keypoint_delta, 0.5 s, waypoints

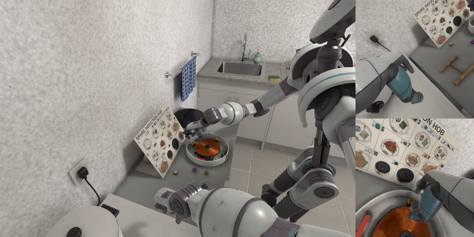R 66 848 992, -1 100 0, -83 -1 56, 17, tips 24 32 133, 26 85 135, 9 54 93. L -67 747 433, -1 100 0, 77 1 -63, 50, tips 21 -10 153, 21 -106 155, 8 -54 93. Base. Camera 1702, -2 56 83, 100 4 0

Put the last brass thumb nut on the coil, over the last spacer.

R564502327511500513491500484t500499500i499501500m500500500 L500500500496500503503500497t500500500i500500500m500500499 B500500500
